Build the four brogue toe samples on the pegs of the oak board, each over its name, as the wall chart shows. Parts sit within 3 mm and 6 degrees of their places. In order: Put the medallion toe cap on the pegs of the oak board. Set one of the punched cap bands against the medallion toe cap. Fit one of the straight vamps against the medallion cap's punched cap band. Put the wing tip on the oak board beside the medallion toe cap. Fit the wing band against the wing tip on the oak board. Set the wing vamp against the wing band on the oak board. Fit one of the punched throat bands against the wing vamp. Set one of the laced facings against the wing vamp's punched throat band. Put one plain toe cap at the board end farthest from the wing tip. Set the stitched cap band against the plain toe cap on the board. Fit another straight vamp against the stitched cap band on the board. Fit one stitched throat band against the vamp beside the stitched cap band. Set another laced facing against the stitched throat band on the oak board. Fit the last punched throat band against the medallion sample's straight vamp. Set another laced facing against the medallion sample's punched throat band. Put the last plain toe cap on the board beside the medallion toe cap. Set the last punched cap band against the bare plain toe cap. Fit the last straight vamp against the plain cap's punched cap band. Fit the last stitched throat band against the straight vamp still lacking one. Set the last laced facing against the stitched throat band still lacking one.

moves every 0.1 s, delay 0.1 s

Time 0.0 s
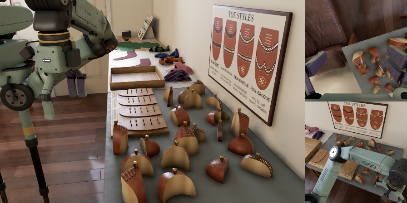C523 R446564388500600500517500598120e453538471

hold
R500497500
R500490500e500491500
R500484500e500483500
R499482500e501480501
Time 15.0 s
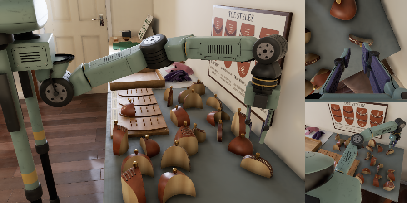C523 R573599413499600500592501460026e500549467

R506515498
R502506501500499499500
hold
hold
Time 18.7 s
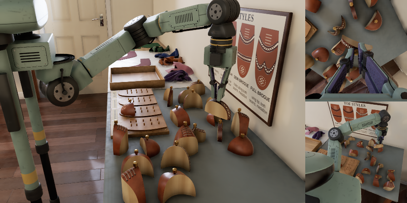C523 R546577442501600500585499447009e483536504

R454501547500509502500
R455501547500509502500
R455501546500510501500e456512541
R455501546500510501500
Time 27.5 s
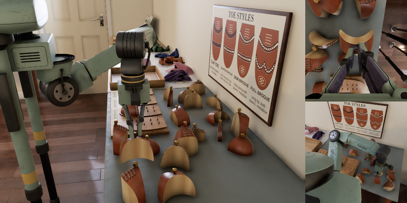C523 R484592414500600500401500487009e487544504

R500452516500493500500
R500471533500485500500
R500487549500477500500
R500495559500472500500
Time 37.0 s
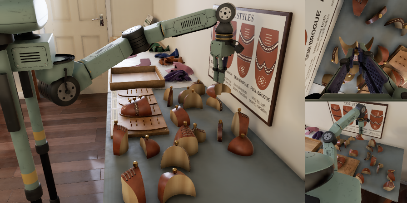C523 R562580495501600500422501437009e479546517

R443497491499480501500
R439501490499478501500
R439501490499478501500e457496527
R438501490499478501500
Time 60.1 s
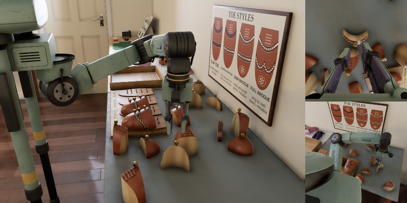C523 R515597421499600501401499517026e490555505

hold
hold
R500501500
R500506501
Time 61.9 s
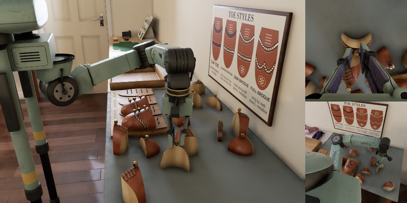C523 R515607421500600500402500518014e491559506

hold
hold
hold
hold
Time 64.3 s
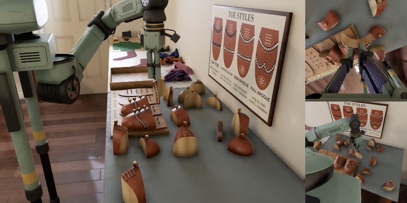C523 R498569472500600499478499402009e440533536

R491528526501477500500
R496542514500488500500
R499551505500496500500e497522512
R500548501500499500500e507532514
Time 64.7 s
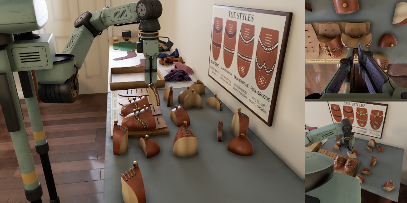C523 R494580484500600500514500401009e426536540

R500535499e510530512
R500521499e506518507
R500508500
hold
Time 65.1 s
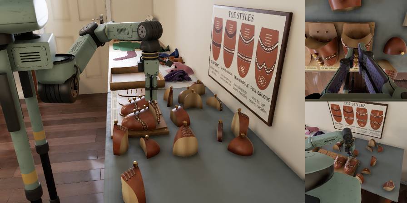C523 R494596484500600500515500401009e429547545

hold
hold
R499500500
R498501499
R497503499
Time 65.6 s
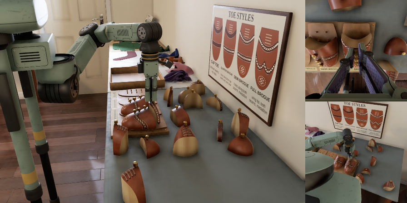C523 R494596484500600500515500401009e429547545

R497505500500499500500
R499506500
R500505500
R500505500
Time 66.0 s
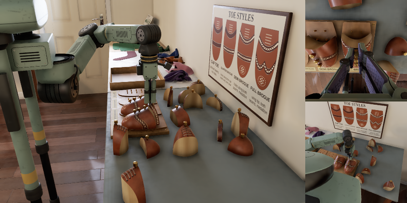C523 R493599484500600500516500401009e428547545

R500506500
R500506500
R500504500
R500502500
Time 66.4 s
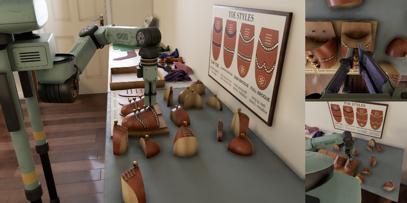C523 R493601484500600500516500401009e429548546

hold
hold
R500500500500500500517
hold
hold
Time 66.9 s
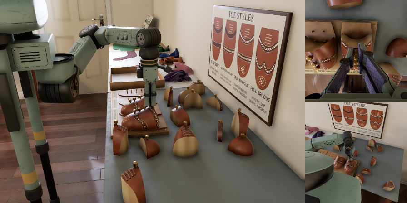C523 R493601484500600500516500401009e429549546

hold
hold
hold
R500499499
R499490495
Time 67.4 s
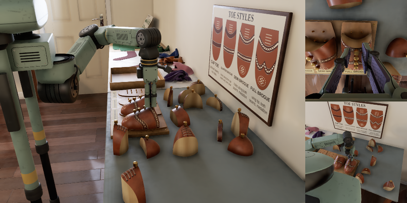C523 R493601484500600500516500401026e429549546

R499480489500499500500
R498480472500497500500
R497487454500495500500e533485486
R495493441500494500500e550495483
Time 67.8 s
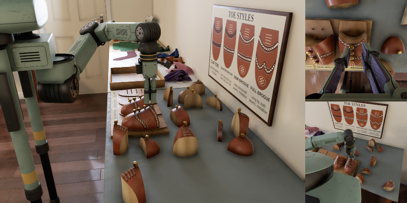C523 R493596480500600500517500402026e431544543

R495495437500493500500e559501479
R495496436499493500500e562502472
R495497436499493500500e559497465
R494497436499493500500e558498458
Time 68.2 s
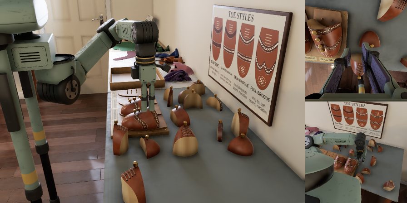C523 R491592453500600501527501404026e455542534

R494496436499493500500e556500452
R495496436499493500500e551500447
R496496436499493500500e548503442
R495497437499493500500e539500440
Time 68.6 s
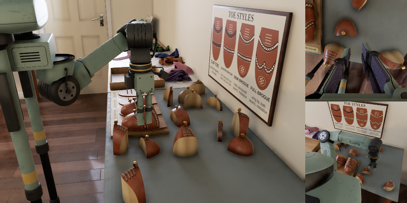C523 R489591429500600501536501407026e478541514

R495497436499493500500e536505437
R495498440499494499500e527503439
R496501443499494499500e518498444
R497507459e509497460
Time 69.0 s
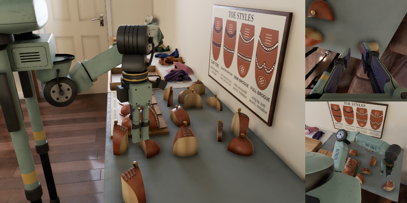C523 R486590399500600501546501411026e493542488

R499511475499497500500e508507476
R500509488e507510489
hold
hold
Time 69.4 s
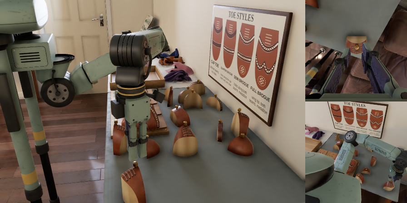C523 R486593386500600500550501414026e497543475

hold
R500507501
R500514501
R500517501
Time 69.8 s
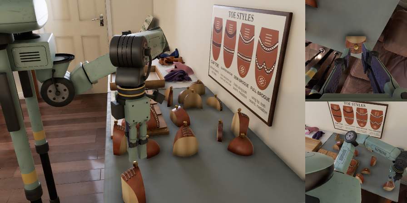C523 R485594386500600500550500413026e497544475

R500515500
R500512500
R500508500
R500504500
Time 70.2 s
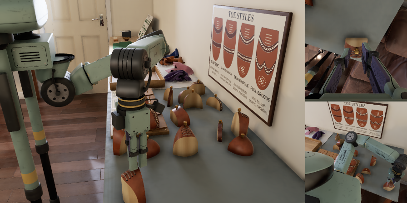C523 R485600386500600500550500413026e498546476

hold
hold
R500500500500500500474
hold
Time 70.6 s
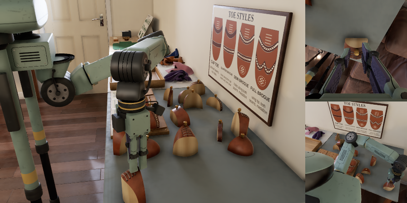C523 R485601386500600500550500413026e498547476

hold
hold
hold
hold
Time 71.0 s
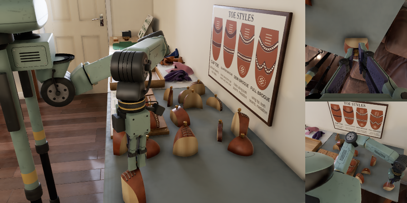C523 R485601386500600500550500413011e498547476

hold
hold
R500498500
R500486500
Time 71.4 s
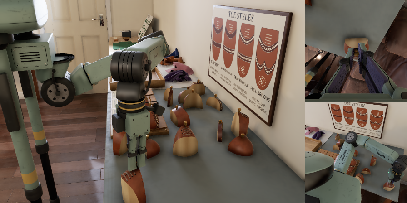C523 R485602387500600500550500413010e498547476

R500471500
R500454500e493483497
R500444500e491479495
R500439502e489477495
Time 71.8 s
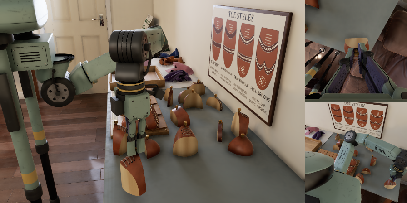C523 R485588387500600500550500413009e497542475

R501442506500501500500e488477499
R504458520500502500500e491488513
R508475536500504500500e493499529
R511489550500505500500e494510542
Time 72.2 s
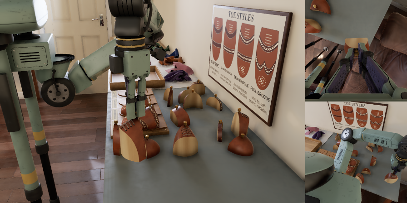C523 R486567392500600500548500412009e492534476

R513493559501506500500e493516549
R513495561501507500500e490518550
R513496561501507500500e479508553
R513497562501507500500e466497556
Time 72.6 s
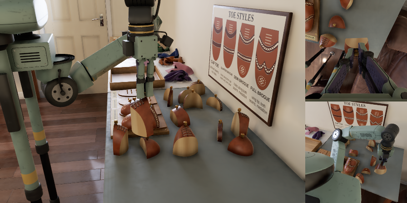C523 R492564416500600499540499408009e489540496

R512496563501506500500e462498553
R512496562501506500500e460499547
R513496560501507501500e457497541
R513495562501507501500e456498537
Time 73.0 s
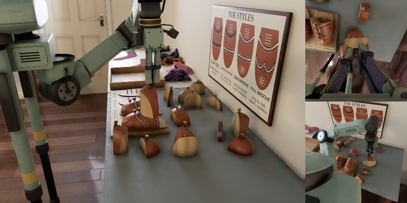C523 R497562442500600500531500405009e474540518

R513495560500506500500e458499531
R514496562500507499500e456497528
R513498560501507500500e459497522
R511503555501506500500e466501518
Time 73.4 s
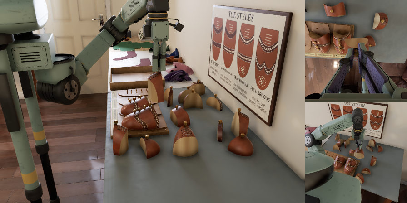C523 R502560468500600499521499402009e456539532

R510511547501505500500e470503515
R507529532e475506513
R504545515500502500500e485516513
R502553504500501500500
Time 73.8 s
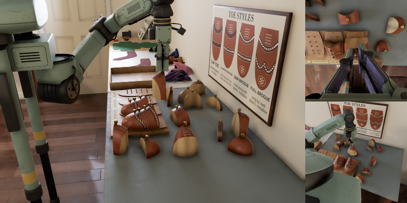C523 R506569485500600500516500401009e443540538

R501553501
R500540500
R499527499
R500513499
